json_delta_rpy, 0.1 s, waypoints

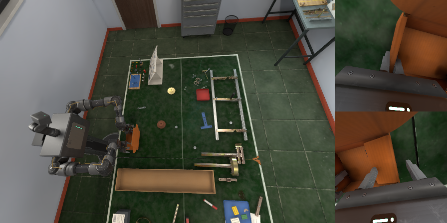R 475 -62 78, 21 -2 -98, -4 -100 1, 80. L 482 137 24, 21 0 -98, -4 -100 0, 9. Base. Camera 1055 -253 1584, -10 37 -93, 99 0 -10

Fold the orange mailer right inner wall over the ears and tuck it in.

{"right": {"position": {"x": 0.2, "y": -3.5, "z": -29.0}, "rotation": {"roll": -4.6, "pitch": 0.2, "yaw": -1.1}, "grip": 0.57}, "left": {"position": {"x": 0.2, "y": -0.8, "z": -1.5}, "rotation": {"roll": 0.1, "pitch": 0.2, "yaw": -0.1}, "grip": 0.00}}
